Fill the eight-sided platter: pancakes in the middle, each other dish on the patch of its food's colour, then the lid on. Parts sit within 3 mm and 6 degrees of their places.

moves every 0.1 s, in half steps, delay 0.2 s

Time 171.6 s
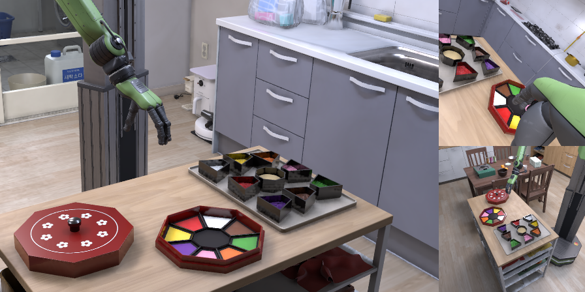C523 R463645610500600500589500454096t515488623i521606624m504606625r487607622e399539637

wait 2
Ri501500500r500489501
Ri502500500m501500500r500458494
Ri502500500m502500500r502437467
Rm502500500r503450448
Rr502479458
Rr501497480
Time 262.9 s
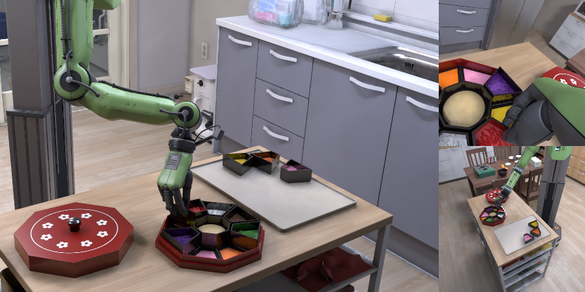C523 R488681580518598505455512411000t515539624i523554625m506554625r490544555e419618616

R500506500500500500500
R500512500
R499514502503500499500t500509497m500497499
R502512501
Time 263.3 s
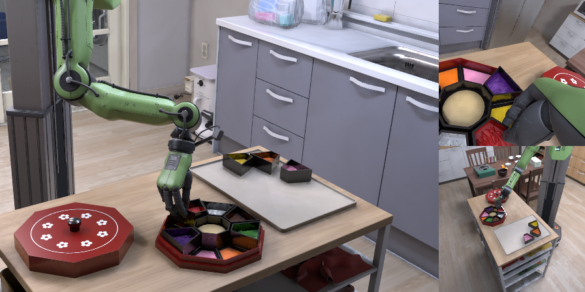C523 R488681580518598505455513411000t515539624i523554625m506554625r490544555e419618616

R500508500
hold
hold
hold
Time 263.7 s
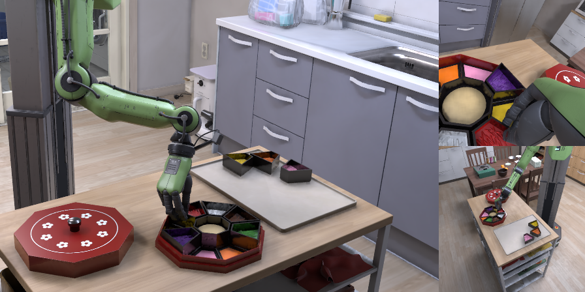C523 R488684580518598506455513412000t515540624i524554625m506554625r490544555e419619617

Rt500504498i500498499m500498499
Rt500501500i500500501m500499500
Rt500498500i500502500m500502500
Rt500497500i500503500m500503500
Rt500496500i500505500m500504500
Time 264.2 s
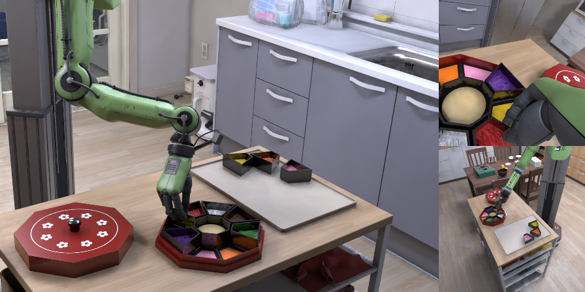C523 R488684580518598506455513412001t515539624i524555626m507555626r490544555e419619617

Rt500494500i500506500m500507500r500499503
Rt500495500r500497506
Rr500497506
Rr500498506
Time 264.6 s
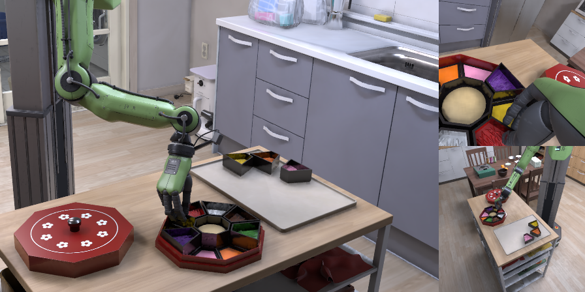C523 R488684580518598506455513412012t515534624i524561626m507561625r490543557e419619617

Rr500500505
Rt500499500
Rr500500502
hold
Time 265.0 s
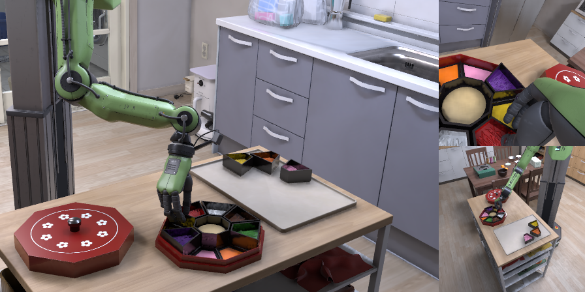C523 R488684580518598506455513412016t515532624i524562626m507563625r490540565e419619617

hold
R499486502498500499500
R501470503497500501500
R503460508497504501500
R506460517499508497500
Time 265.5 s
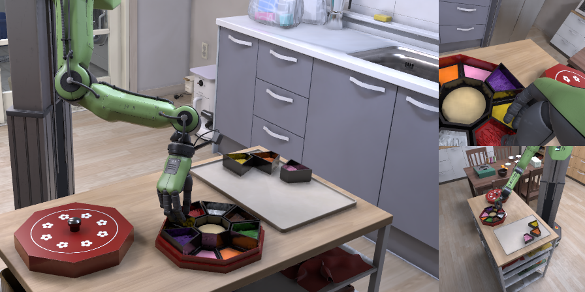C523 R488682580519598505455513411017t515531624i524562626m507563625r490540566e419618616

R510474534502516494500
R515490553507526492500
R522500580513538488500
R527502601516546487500
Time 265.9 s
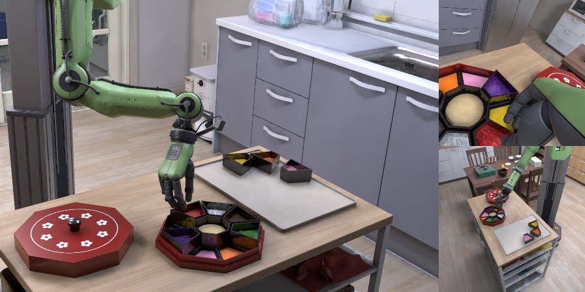C523 R490675585521598504448514416017t515531624i524562626m507563625r490540566e420620618

R528500614519552486500
R527498618517552490500
R524498615518550492500
R520498607517546496500
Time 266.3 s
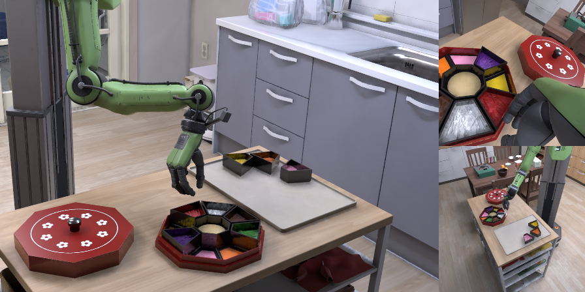C523 R495675606532595505426529439017t515531624i524562626m507563625r490540566e427624631

R515496581512534498500
R509496553508520501500
R504498527504510500500
hold
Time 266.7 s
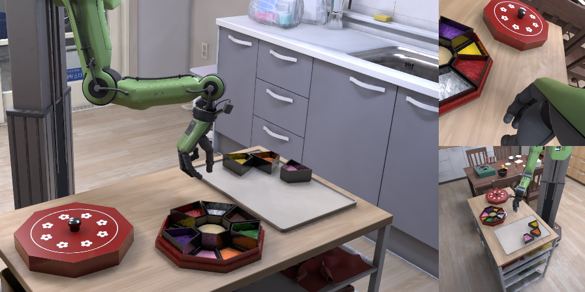C523 R499674625536593505413536466017t515531624i524562626m507563625r490540566e433626642

hold
hold
B500500505
B500500517
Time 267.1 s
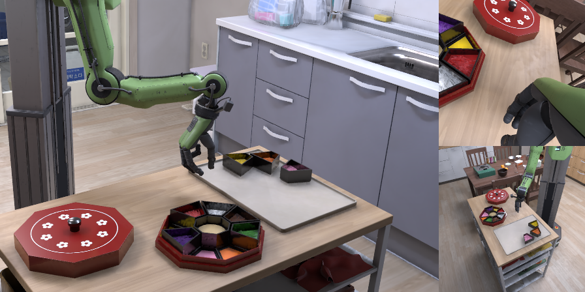C523 R499674627537593505412536469017t515531624i524562626m507563625r490540566e433627643

B500500536
R501500503 B500500553
B500500564
B500500568
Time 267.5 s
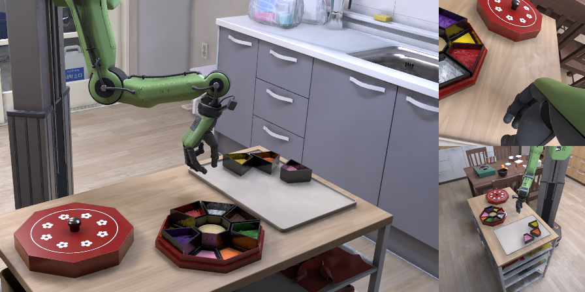C523 R504674633536593507415536463017t515531624i524562626m507563625r490540566e438627646

R500500500 B500500565
B500500556
B500500542
B500500524
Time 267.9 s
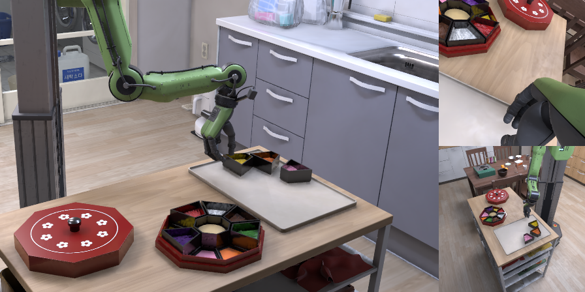C523 R516674655534593514423536448017t515531624i524562626m507563625r490540566e448627654

hold
R499500497
hold
hold
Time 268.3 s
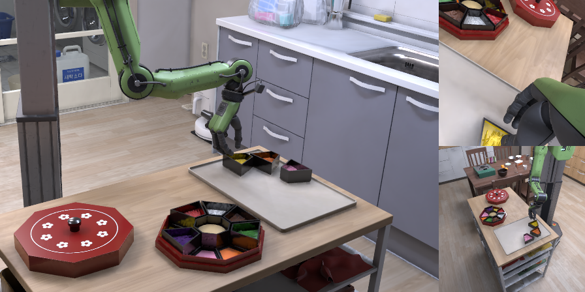C523 R518674662533593516426536443017t515531624i524562626m507563625r490540566e450627656

hold
hold
R501518503
R500534504502498501500
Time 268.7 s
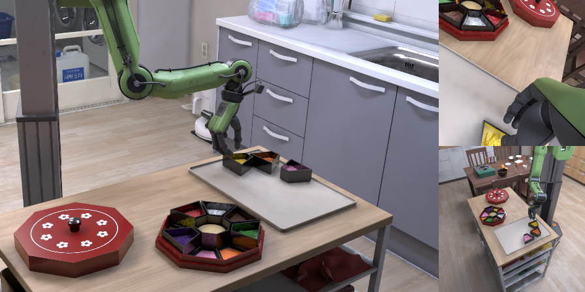C523 R518674662533593516426536443017t515531624i524562626m507563625r490540566e450627656

R500544504
R501540503502500501500
R500526500
hold
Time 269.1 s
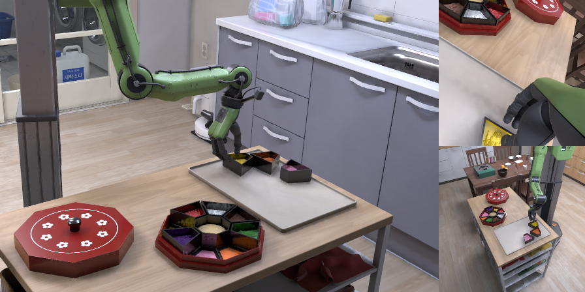C523 R518681662533593517427537443017t515531624i524562626m507563625r490540566e450627657

hold
hold
Rt500504500i500494500m500495500
hold
Rt500504500i500494500m500495500
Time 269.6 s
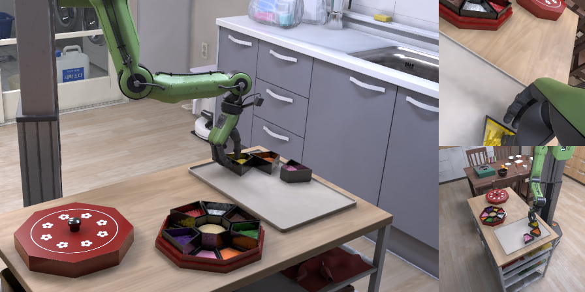C523 R518683662533593517426537443017t515531624i524562626m507563625r490540566e450627657

Rt500504500i500494500m500495500
Rt500504500i500494500m500495500
Rt500504500m500494500
Rt500501499i499497499m500499499
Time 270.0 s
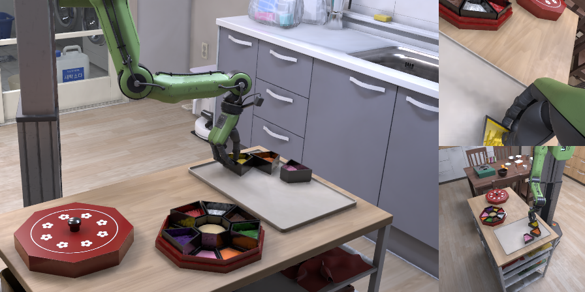C523 R518683662533593517426537443004t515536624i524555626m507556626r490540566e450627657

Rt501506498i499496498m499498498r500500499
Rt501510497i499495498m499497498r500500497
Ri499496498
Rt501510497m500496498r500500497
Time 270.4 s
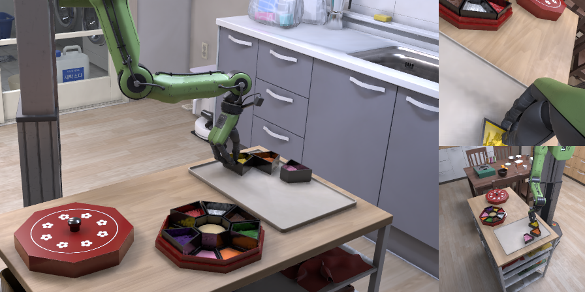C523 R518683662533593517426537443001t515536624i524552626m506554625r490540565e450627657

Ri499495498r500500497
hold
Rr500500497
hold
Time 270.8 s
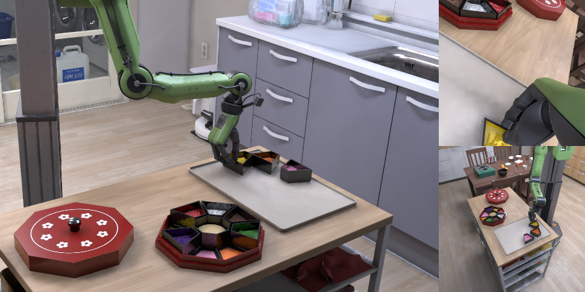C523 R518683662533593517426537443000t515538624i524552625m506554625r490540561e450627657

R499492502r500501497
R499478502
R499462502
R500450500499500497500r500501499
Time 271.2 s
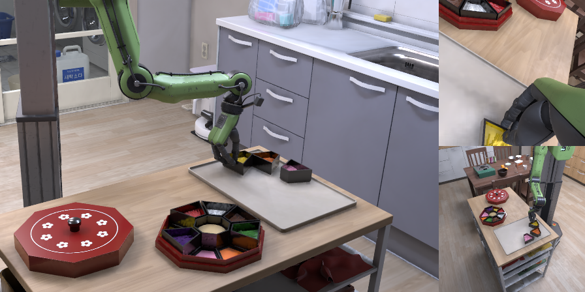C523 R518682662533593517426537443000t515538624i525552625m506554625r490541558e450627657

R503450497498498493500
R507456492498496488500
R523470481497490492500t502509497r500501499
R546486466495486502500
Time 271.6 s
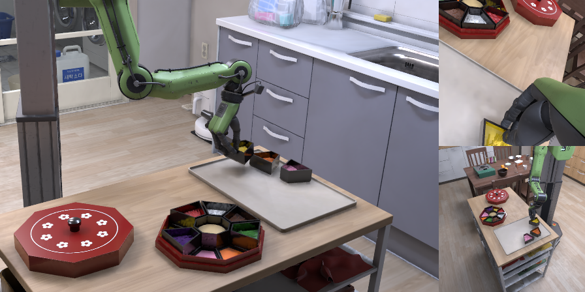C523 R519673662536592517428538442000t515538624i525551625m506554625r490542557e449627655

R565496455493484512500
R568500452495488519500
R566498459495498517500
R565494472498514510500
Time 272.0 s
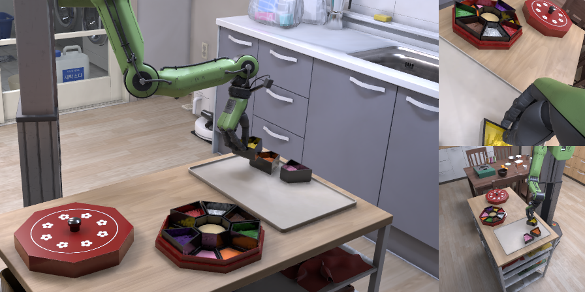C523 R528670655531594517433534434000t515538624i525552625m506554625r490543556e461622653

R555490481497530503500
R536492486492544503500
R513496488490544505500
R500498489491532505500
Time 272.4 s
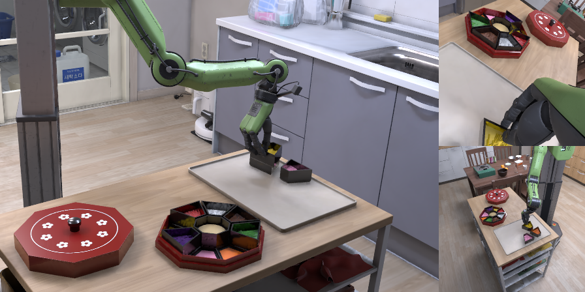C523 R541669649526596511422527443000t515538624i525552625m506554625r490543556e477613655

R495498491495518502500
hold
hold
R500500500500500500500
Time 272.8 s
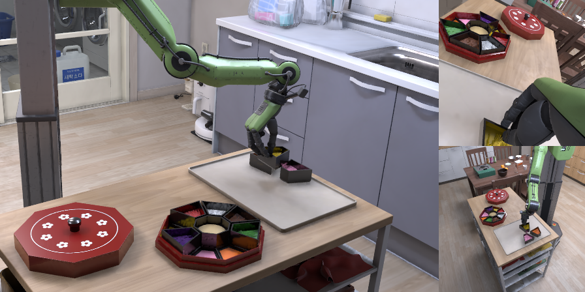C523 R541669646524597500412522459000t515538624i525552625m506554625r490543556e480610656

hold
hold
B500500497
B500500488
